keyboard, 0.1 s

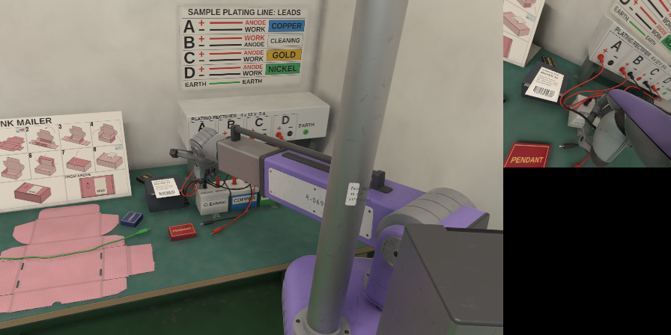R -120 679 1139, -8 100 -3, 7 3 100, 0, tips 17 41 103, 20 50 101, 7 32 71, -8 28 65, -17 31 56. Base. Camera 819, 3 47 88, 100 -5 0

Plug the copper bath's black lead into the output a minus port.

> d6 r10 s4 q4
